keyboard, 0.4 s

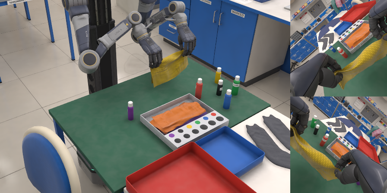R 52 797 1416, 8 100 0, 69 -5 -72, 0, tips 16 44 122, 21 59 125, 5 58 124, -13 55 122, -28 57 109. L 202 796 1524, -1 100 -7, -47 5 88, 0, tips 15 -42 122, 21 -55 125, 4 -54 124, -12 -50 121, -27 -52 109. Base. Camera 958, 0 57 82, 100 0 0

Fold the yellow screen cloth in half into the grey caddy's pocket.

R> a41 r2 s41 k1 L> a40 r2 s40 k1 l1
